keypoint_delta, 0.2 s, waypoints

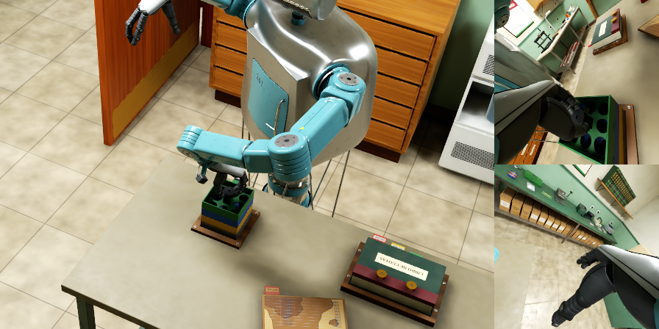R -145 1012 1533, 0 100 0, -87 0 -50, 96, tips 15 -12 123, 21 106 124, 4 106 125. L 71 1402 1378, 0 100 0, -94 0 -33, 25, tips 16 -27 124, 21 -67 125, 4 -68 125. Base. Camera 1530, 6 68 73, 100 -9 0

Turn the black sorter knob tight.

R500500500 L500501500514500519489500480t499490498i500507498m500503499 B500500500
